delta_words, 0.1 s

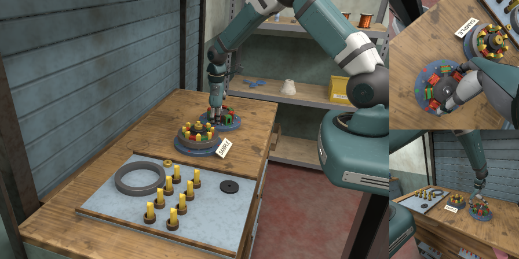R 118 504 1160, 21 80 56, -28 60 -75, 96, tips 16 -12 123, 22 106 124, 4 107 125. Base. Camera 571, 1 46 89, 100 -3 0

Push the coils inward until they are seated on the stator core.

R left 2 near 6 tipaway 0t500500500i500499500m500499500 B500500500
